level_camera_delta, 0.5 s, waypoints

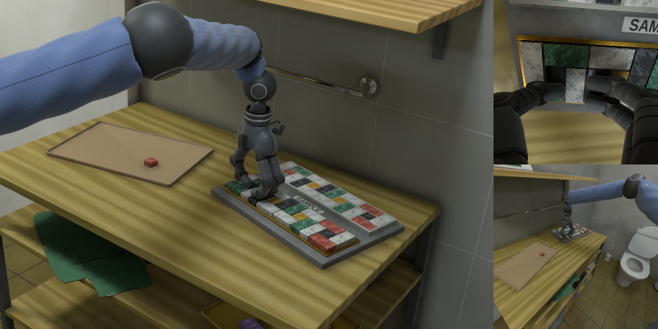R 52 756 1393, 0 100 0, 63 0 -78, 26, tips 0 -25 159, 15 23 160, -15 23 161. Base. Camera 793, 2 44 90, 100 -5 0

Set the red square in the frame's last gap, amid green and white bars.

R479475514500499500501t500500500i500500500m500500500 B500500500
